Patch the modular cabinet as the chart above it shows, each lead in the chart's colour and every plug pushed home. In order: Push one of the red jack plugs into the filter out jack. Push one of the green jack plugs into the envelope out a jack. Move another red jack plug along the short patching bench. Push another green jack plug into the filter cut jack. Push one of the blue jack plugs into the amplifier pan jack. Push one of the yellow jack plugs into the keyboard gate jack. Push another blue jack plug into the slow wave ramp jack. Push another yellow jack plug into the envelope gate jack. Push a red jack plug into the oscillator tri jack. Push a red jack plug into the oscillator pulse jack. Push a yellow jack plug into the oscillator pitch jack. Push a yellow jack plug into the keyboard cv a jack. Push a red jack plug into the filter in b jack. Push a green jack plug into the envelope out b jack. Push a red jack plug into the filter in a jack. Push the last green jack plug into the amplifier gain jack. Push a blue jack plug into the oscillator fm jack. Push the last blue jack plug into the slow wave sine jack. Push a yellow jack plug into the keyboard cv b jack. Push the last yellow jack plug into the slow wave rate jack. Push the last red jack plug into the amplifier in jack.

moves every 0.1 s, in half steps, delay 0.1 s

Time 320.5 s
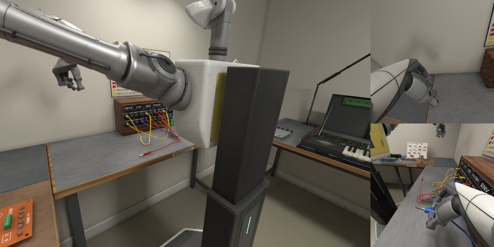C518 R506577537530585456417500444000t518539622i519561623m507548568r489546561e582498544 L382530430509597524593500463005t517465622i518434624m507453580r489457571e404479320

R484466473501442498500t503527487
R483470474500442497500t503527487
R483472474498442499500t503527487
R484474473500442500500t503527486
R484476473500442500500t503527486
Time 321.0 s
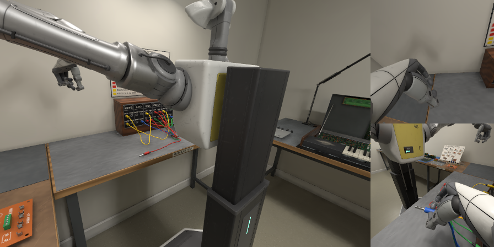C518 R503569531548585477456501410000t518539622i520561623m507549568r489547561e563494545 L382530430509597524593500463005t517465622i518434624m507453580r489457571e404480320

R484476473501442498500t503527486
R484478473501442498500t504527487
R484480473500444500500t504527487
R484482473500444500500t503525488i504477485r500500499
R483482474500444500500t503522490i504479488e432478477
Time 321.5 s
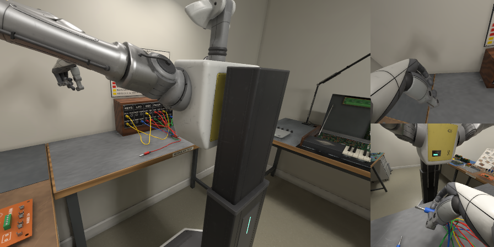C518 R498563526552585505506501400000t518539622i520561623m507549568r489547561e546491543 L382530429509597524593500463005t517465622i518434624m507453580r489457571e404480320

R483482474500444500500t503523489i504478487e433480476
R484484473500442500500t502518492i503483490m500500499e439482476
R484486473500442500500t501513495i502488494
R483488474502444501500t501512495
R481490476502444501500t501512495e442466463
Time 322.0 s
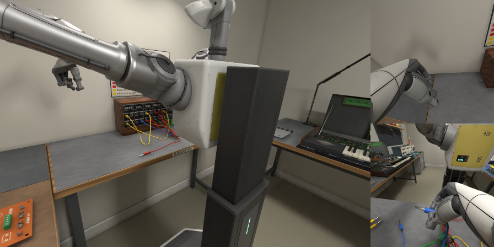C518 R493559520543585530555502417000t518539622i519562624m507549567r489547560e531485537 L382530429510597524593500463005t517465622i518434624m507453580r489457571e404480320

R481490476500444500500e443458458
R479490476500444500500t502514494i503487493m500500501e448460457
R480494477500444500500t502514495e450460454
R479498479500444500500t501513495i502488494e456464456
R477498480499444502500t502516494i502485492
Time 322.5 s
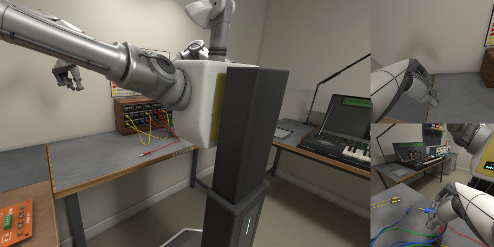C518 R486558515522585548589502454000t518539622i520562624m507549568r489547560e518475527 L382530429510597524593500463005t517465622i518434624m507453580r489457571e404480320

R475502483499444502500t502518492i502483490
R473504485500444503500t503521491i504480488
R472508489502444501500t503520491i501481488
R472512489500444500500t503521490
R470514492499444502500t503524489i504479487
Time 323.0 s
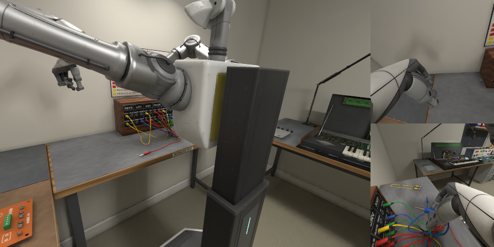C518 R477559512496585552600503504000t518539622i519561623m507549568r489547560e510470519 L382530429510597524593500463005t517465622i518434624m507453580r489457571e404479320

R469518496499444502500t504526487i505477485
R468522504500444500500t504527487i506475484e488496487
R465528509500444500500t504527487e489500491
R456538517500450503500t504527487
R451550526500458503500t504527486e489536512
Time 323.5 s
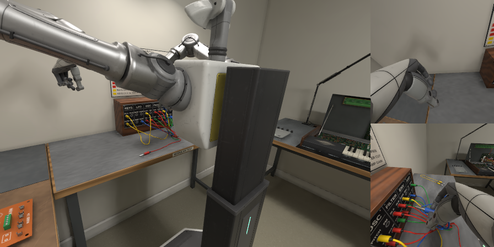C518 R466566512471585543585503552000t518539622i519561623m507549568r489547560e507469516 L382530429510597524593500463005t517465622i518434624m507453580r489457571e404480320

R450556533499474502500t504527486e485552517
R454552537t504527486
R465542533t504527486
R479532524t504527486
R490518515t504527486
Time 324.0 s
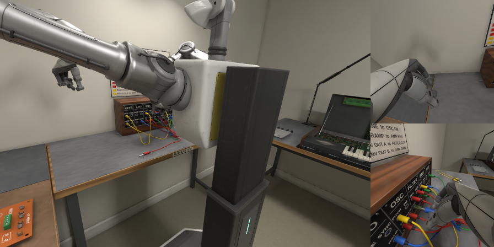C518 R453579520464586537576503565000t518539622i519561623m507549568r489547560e503479518 L382530430510597524593500463005t517465622i518434624m507453580r489457571e404479320

R498508509502500501500t504525488i505477486
R502502504t503520491i504482490m500500499
Rt502514494i502487493m500501498r500501499
Rt502513495i502489495m500500499
Rt502513495r500500501
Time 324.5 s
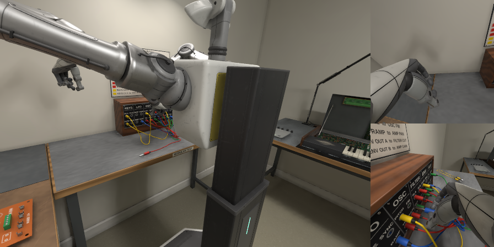C518 R452581522464585538576503565000t518539622i519561623m507549566r489547559e502482519 L382530429510597524593500463005t517465622i518434624m507453580r489457571e404479320

Rt502513495r500499501
R503498500
hold
R504498501
hold
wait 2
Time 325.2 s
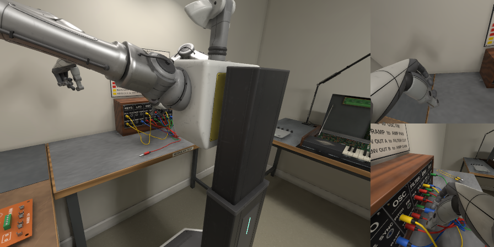C518 R452581522464585538576503565000t518539622i519562624m507549567r489547560e502482519 L382530429510597524593500463005t517465622i518434624m507453580r489457571e404479320

R498498506497504497500
R492498512494506495500
R490500515494506498500
R491500513496504499500
R492498512
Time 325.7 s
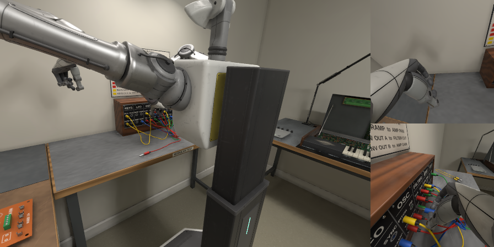C518 R451581524468587536579504562000t518539622i519562624m507549567r489547560e503483519 L382530429510597524593500463005t517465622i518434624m507453580r489457571e404479320

R494496510
R496498507
R498498506
Rt502514495i503487493m500500501
Rt502517493i503484491
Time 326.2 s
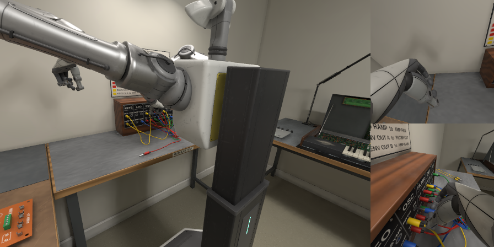C518 R449581526468588536579504561000t518539622i519562624m507549567r489547560e503484520 L382530429509597524593500463005t517465622i518434624m507453580r489457571e404479320

Rt503519492i504481489
Rt503522490i504479487
R500500503t503526487i505476484
R504500498t504527486i506475483
R507500495t504527486
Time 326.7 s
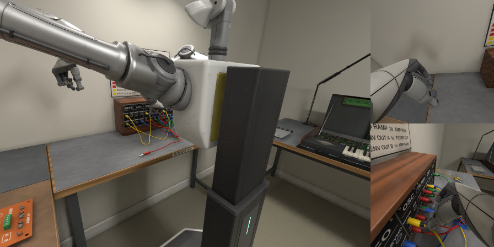C518 R449581526468588536579504561000t518539622i519561623m507549567r489547560e503484520 L382530429510597524593500463005t517465622i518434624m507453580r489457571e404479320

R508500494498506499500t503525488i505477486
R505498497497510497500t503520491i504482490m500500499r500501499
R503498500t502514494i503487493m500501498
R499500504t501513495i502489495m500500499
R498500506t501513495
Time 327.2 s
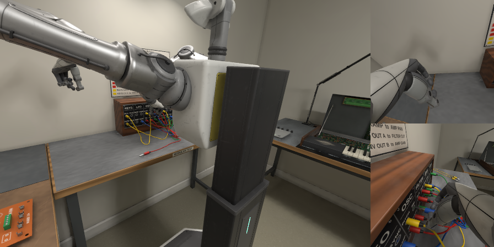C518 R449581525471589536582504558000t518539622i520561623m507549566r489547559e502484520 L382530429510597524593500463005t517465622i518434624m507453580r489457571e404479320

R498498506t501513495i501487494m500500501r500499501
R498498506t501515494i502486492m500500501
Rt502518493i504483491
Rt502520491i504481489
Rt503523490i505479487
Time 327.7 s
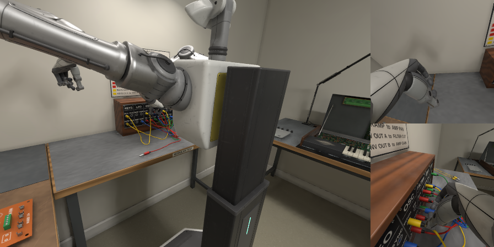C518 R449581526471589536581504558000t518539622i519561623m507549567r489547560e502485520 L382530429509597524593500463005t517465622i518434624m507453580r489457571e404479320

R502500504t503527487i505476484
R506500500t504528486i506475483
R510500495t504528486
R515500489t503528486
R516498485t503523489i505478487
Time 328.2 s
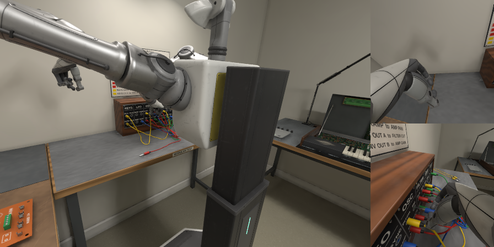C518 R450581526471589536582504558000t518539622i519561623m507549567r489547560e502485520 L382530430510597524593500463005t517465622i518434624m507453580r489457571e404479320

Rt502518493i504483491m500500499r500501499
Rt501513495i502488494
Rt501513495
Rt501513495m500500501
Rt501514495r500499501
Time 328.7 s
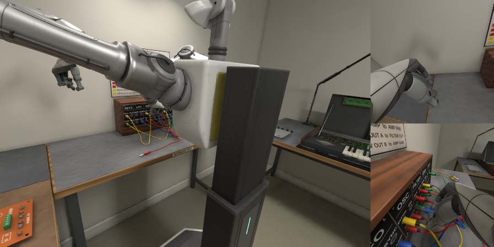C518 R451581524471588536582504558000t518539622i519561623m507549566r489547559e502484520 L382530429510597524593500463005t517465622i518434624m507453580r489457571e404479320

R505498497t501514495
Rt501514495
R498494499503496503500t501514494
R492490503505492504500t501514494
R491490508503492503500t501514494
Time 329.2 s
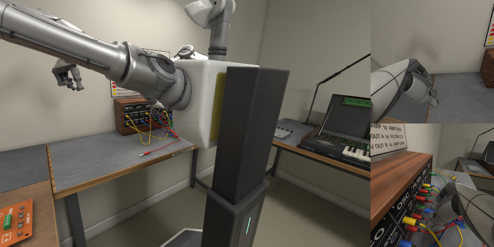C518 R450581524469588537580504559000t518539623i519561623m507549567r489546560e502484519 L382530429510597524593500463005t517465622i518434624m507453580r489457571e404479320

R494494510t501513495
R496498510t501513495
R498500506t501513495
R500498503t501513495
Rt501513495
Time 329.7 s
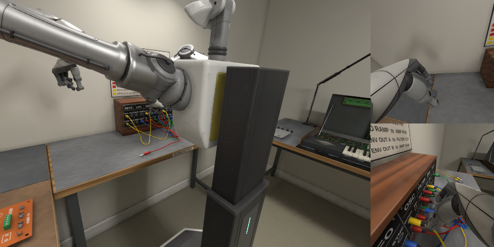C518 R448580526468587536579504561000t518539623i519561623m507549567r489546560e502483519 L382530429510597524593500463005t517465622i518434624m507453580r489457571e404479320

R503498500t501513495
Rt501513495
Rt501513495
R498498506t501513495
R492498512t501513495
R490498515t501513495
R491498513t501513495
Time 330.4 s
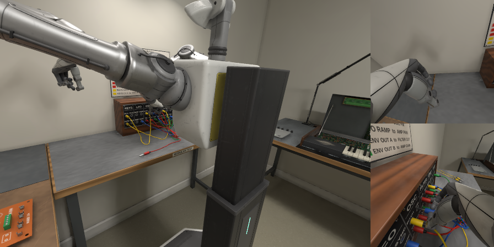C518 R447580527468587536579503561000t518539623i519561623m507549567r489546560e502484519 L382530429510597524593500463005t517465622i518434624m507453580r489457571e404479320

R490498515t502515494i503486493
R490500515t502518492i504483491
R490500515t502521491i504481489
R492498512t503523489i505478487
Rt503526487i505476484
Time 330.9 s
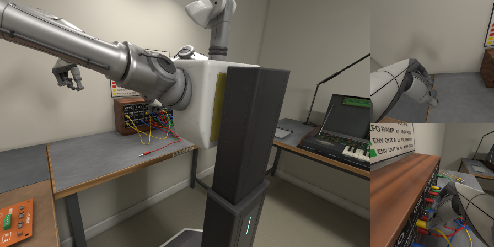C518 R445580530468587536579503561000t518539623i519562624m507549567r489546560e502485520 L382530429509597524593500463005t517465622i518434624m507453580r489457571e404479320

Rt503528485i506474482
Rt503528485
Rt503528485i506473481
Rt503528485
Rt503528485
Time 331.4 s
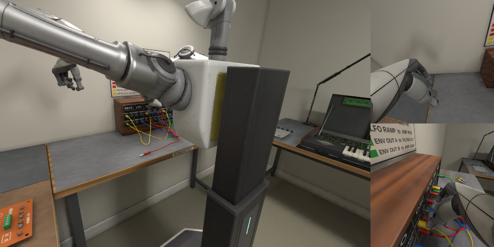C518 R445580530468587536579504562000t518539623i519562624m507549567r489546560e502485520 L382530429510597524593500463005t517465622i518434624m507453580r489457571e404479320

Rt502522490i504479487
R503498500t501508497i502492496
R507498498t500499500i499500500
R510500495502496501500i499501500
R515500489500492500500t500499500
R523504480t500499500i500502500
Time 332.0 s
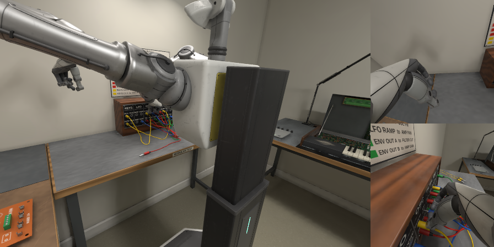C518 R445580530467587536578504562001t518538623i519562624m507549567r489546560e503484520 L382530429510597524593500463005t517465622i518434624m507453580r489457571e404479320

R527506473500498500500t500496500i500504500
R524504476i499504500
R519502482t500497500i500503500
R512500489t500499500i500501500m500499505r500498504
Rt500501500i500499500m500498508r500499506
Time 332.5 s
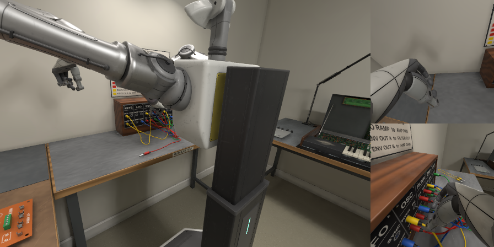C518 R450581525466587535576504564007t517535623i518567624m507549567r489546560e503483520 L382530429510597524593500463005t517465622i518434624m507453580r489457571e404479320

Rt500501499m500499509r500499507
Rm499499507r500499506
Rt500503499i500498499m499500506r500498506
Rt501505500i501494500
hold
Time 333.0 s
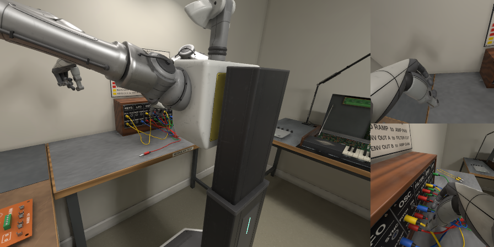C518 R450581524466587535576504564004t517536622i518566624m507547578r489544569e503483520 L382530429510597524593500463005t517465622i518434624m507453580r489457571e404479320

Rt501505500
Rt501505500i501494499
Rt501505500i501494499
Rt500503499i500496498
Rt501511496i502488494m500500497r500501497
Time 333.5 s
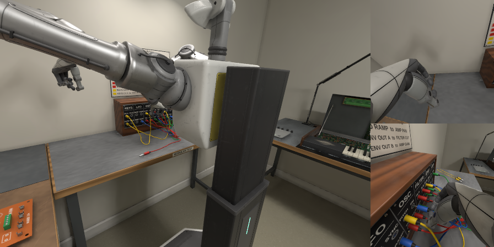C518 R450581524466587535576504564000t518542623i520560625m506547580r489543572e503483520 L382530429510597524593500463005t517465622i518434624m507453580r489457571e404479320

R503500500t502519492i503481489r500500497
Rt502521490i504480487m500500496r500500497
R502498501t502520491m500500497r500500497
R496498507t502519491m500500497r500500497
R490498515t502518492i503483490m500500497r500500497
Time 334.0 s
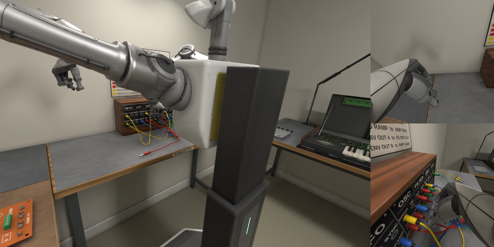C518 R450581524466587535576504564000t518543622i520558624m506547576r489543568e503483520 L382530429510597524593500463005t517465622i518434624m507453580r489457571e404479320

R486500519t502520491i504481488m500500497r500501497
R485498524t502520491m500500497r500501497
R482498527t502520491m500500497r500501497
R479500530t502520491m500500497r500501497
R483502522t502520491m500500497
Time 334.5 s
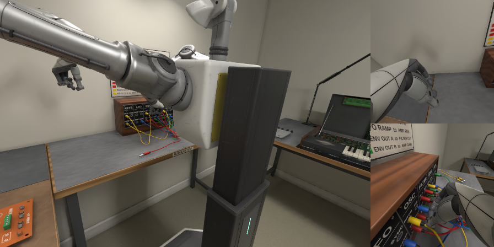C518 R448581527466587535576504564000t518543622i519558624m507547572r489545563e503484520 L382530429509597524593500463005t517465622i518434624m507453580r489457571e404479320

R487500518t502520491i504481489m500501497r500501498
R487500521t502520491r500501499
Rt502520491m500501499
Rt502521491
Rt502521491
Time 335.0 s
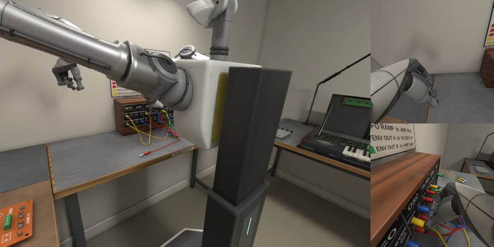C518 R447581528466588535576504564000t518542622i519558623m507548568r489546560e503485520 L383530429509596525593500463005t517465622i518434624m507453580r489457571e403479320

R490500518t502520491
R496500510t501514494i502487493m500500502r500499502
R503498503500500500500t500502498i501499498m500499504r500498506 L502500504
R504498501t499494500i499507500m500499510r500497508 L512498511
R506496500t499493500i499508500m500499507r500499506 L527494518500502500500
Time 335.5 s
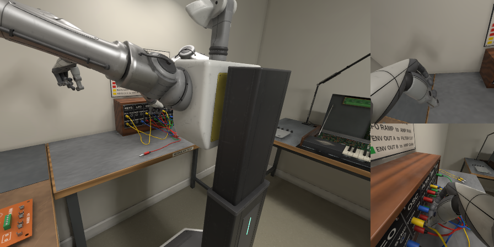C518 R447581528466587535576504565000t518542622i519558623m507548569r489545563e503484520 L382530429510597524593500463005t517465622i518434624m507453580r489457571e403479321

R508488497t499492500i499509501m500500504r500500506 L547498531502506501500
R512480492i499506501m500500502 L562506544503508500500
R525464487t500498500i500502500m500500502e511470496 L579518559504510498500
R539450483500498500500t500501500i500499500m500500502 L591526569504514498500
R557438489498492499500i500498500m500500502 L597530574504516498500e481436603
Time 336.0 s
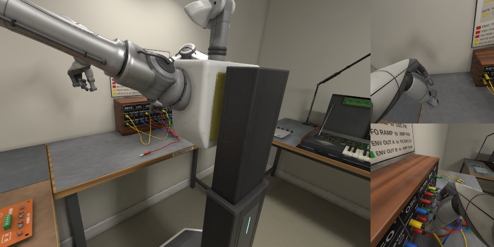C518 R449577526466587535576504565007t517534622i518568624m507547578r489544571e505480520 L394532439511596525591500458005t517465622i518434624m507453580r489457571e401471330

R574430498497484497500m500500502 L598532576505516497500e485438617
R591426511497472495500 L598534576505518497500e487448624
R602426520495460490500 L598536576505520497500e489460631
R607430530494452489500 L595538573507522495500e493474632
R609434537495448488500 L594538575507522495500e496486635
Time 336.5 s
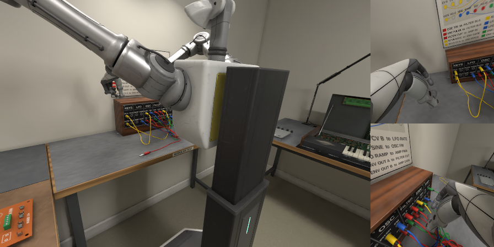C518 R468560526463589526562503578005t517535622i518567624m507547580r489544572e528462525 L419541458517595526583500445005t517465622i518434624m507453580r489457571e397457360

R609438543496446486500 L594540575507522495500e500498639
R606442546498444487500 L594540575507522495500e505510637
R605446547499444486500 L593540573507522495500e507522631
R605446550501446487500 L591542575507522495500e511532627
R604448551502450489500 L590542574507524492500e516540621
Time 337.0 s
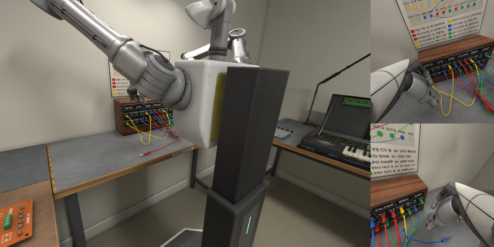C518 R496544537466594505517501598005t517535622i518567624m507547580r489544572e582456527 L443552477526593526571500429005t517465622i518434624m507453580r489457571e399456395

R602452550502454489500 L588542572507524492500e520546613
R591458545502464491500 L588544572505522494500e524552609
R575466539502474494500 L587548571505522494500e528560604
R554474529503486497500 L585548572507522492500e532562597
R538480520501494498500 L584548571508522494500e537562591
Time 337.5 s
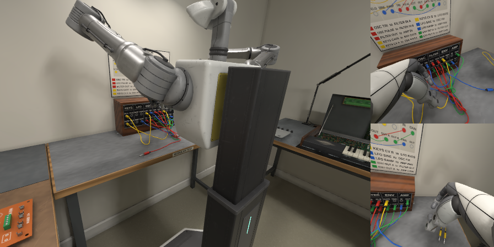C518 R521533549473596495481500598005t517535622i518567624m507547580r489544572e625476515 L468564496536590523555499416005t517465622i518434624m507453580r489457571e406467425

R523488510 L585550570507520495500
R513492503 L585550570505520494500
L587554571505518494500
L585556570505518494500e559568573
L584560568504516495500
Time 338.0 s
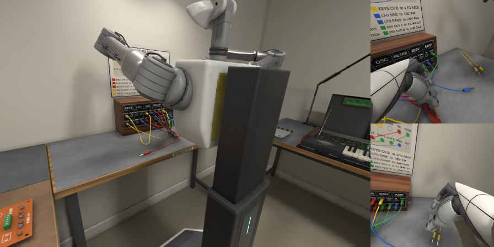C518 R527531552474596495479500598005t517535622i518567624m507547580r489544572e631482512 L492578514545587518538499408005t517465622i518434624m507453580r489457571e417484447

L579560564504514495500
L567560554504512495500
L551554542503508497500
L533546529504506498500
L520536517
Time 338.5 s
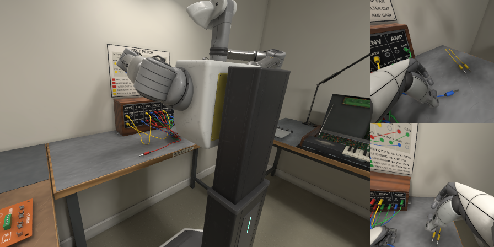C518 R527531552474596495479500598005t517535622i518567624m507547580r489544572e631482512 L512594529551585512526499403005t517465622i518434624m507453580r489457571e433500461

L506524508
L500512503
L500504500500500500500
hold
hold
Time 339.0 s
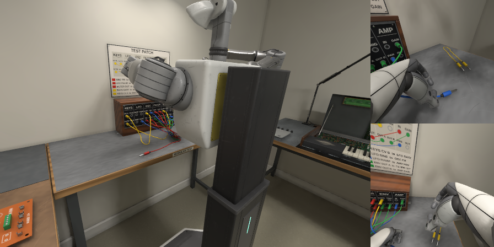C518 R527531552474596495479500598005t517535622i518567624m507547580r489544572e631482512 L515600531551585513524500403005t517465622i518434624m507453580r489457571e436506463

hold
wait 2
L497498495
R498496493 L495498493
hold
hold
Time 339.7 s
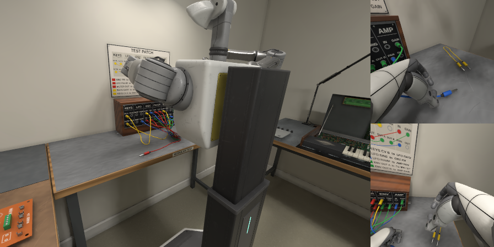C518 R527531552474596495479500598005t517535622i518567624m507547580r489544572e631482512 L514600531551585512524500403005t517465622i518434624m507453580r489457571e436506462

hold
R500498497 L513502501
L526510501500498500500e526512512
L537522503500494500500e535530518
L541532504503492500500e538540517
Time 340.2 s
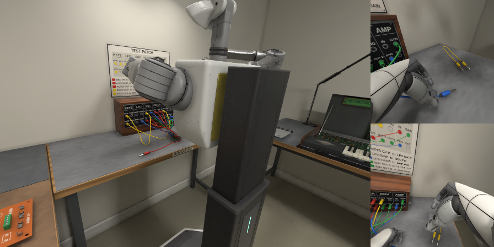C518 R527530552474596495479500598005t517535622i518567624m507547580r489544572e631482512 L517601532551585513525499403005t517465622i518434624m507453580r489457571e438507463

L537538503503494500500e536550513
L528542501500496500500
R498498496 L514536499500496500500
L505528497
L503516497
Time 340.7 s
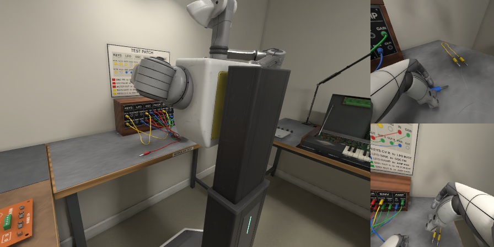C518 R527530552474596495479500598005t517535622i518567624m507547580r489544572e631480512 L525610533551585515529500404005t517465622i518434624m507453580r489457571e445518466

L500508497
hold
L500500497
hold
hold
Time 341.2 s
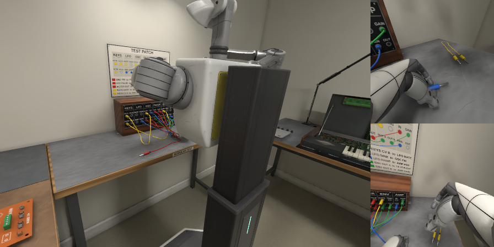C518 R527530552474596495479500598005t517535622i518567624m507547580r489544572e631481512 L525613533551585516530500405005t517465622i518434624m507453580r489457571e446520466

L500498497t500497500i500503500
L500496497t501495500i501505500
hold
Lt500499499i500501499
L500492497t501488496i502512494m500500498r500499498
L500486497t502477490i504522487m500500497r500500497
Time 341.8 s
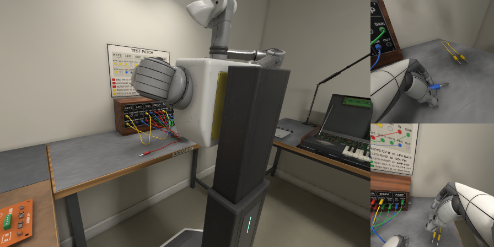C518 R527531552474596495479500598005t517535622i518567624m507547580r489544572e631481512 L525613533551585516530500405001t517462623i519436624m507453580r489457571e445520466

L500474494t504471486i506527482m500500496r500500497
L498462490t503472486m500500496r500500497
L490444484t503473486i505526483r500500497
L481430476500496500500t503473486m500500497r500500497
L464420463498482499500t503473487m500500497r500500497e465436485
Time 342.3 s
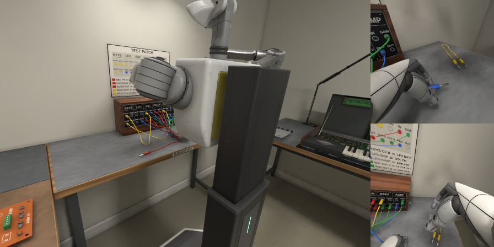C518 R527531552474596495479500598005t517535622i518567624m507547580r489544572e631481512 L524605532551585516530500405000t518460622i519438623m507453575r489456567e443514465

L449416452494466498500t503473487m500500497r500499497e458438479
L439424449493454496500t503473487m500500497r500499497e459450477
L436436452493450496500t503473487m500500497r500499497e467458479
L436450455493448496500t503473486m500499497
L436458457493446496500t503473486r500499498
